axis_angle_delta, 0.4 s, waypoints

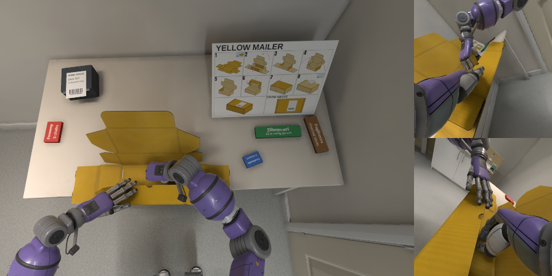R 525 -26 816, 7 0 -100, 19 98 2, 7, tips 16 39 122, 21 59 123, 4 64 124, -12 66 122. L 448 141 800, 19 -18 -97, -50 83 -25, 31, tips 55 -104 74, 27 -143 97, 4 -157 98, -17 -144 97. Base. Camera 362 -173 1721, 32 -4 -95, -8 -100 1

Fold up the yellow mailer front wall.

right position: -0.2 -0.4 -1.4; rotation: -0.73 0.68 0.00 1.3; gripper: 2.0; thumb: 0.0 -0.9 0.3; index: 0.0 0.6 0.2; middle: 0.0 0.1 0.0; ring: 0.0 0.1 0.0
left position: -0.8 0.5 -0.8; rotation: 0.77 0.63 -0.09 5.0; gripper: 1.0; thumb: 0.0 0.0 0.0; index: -1.1 1.3 1.1; middle: 1.4 3.0 2.5; ring: 0.0 0.0 0.0
base: 0.0 0.0 0.0
